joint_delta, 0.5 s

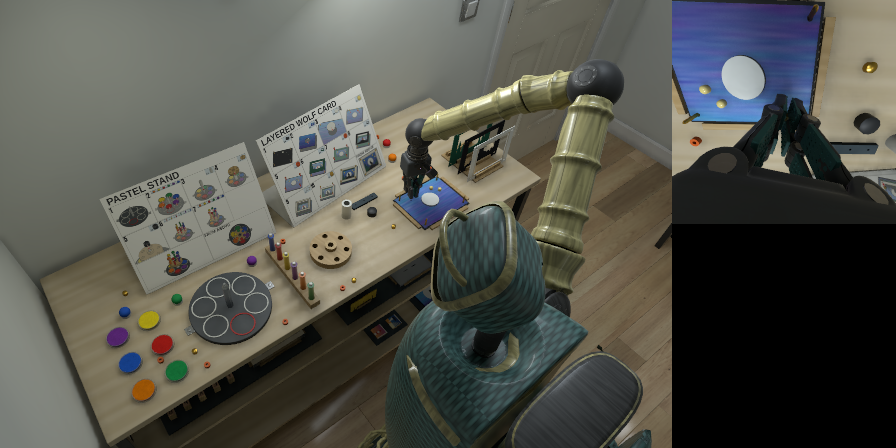R joints 150 44 6 114 -58 -50 45, 640 -435 55, 0 1 -100, 31 95 0, 5. Torso joints 541. Base. Camera -133 490 1257, 51 -41 -76, -62 -79 0

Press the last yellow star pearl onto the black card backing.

R485501494502488516502495 B500500499
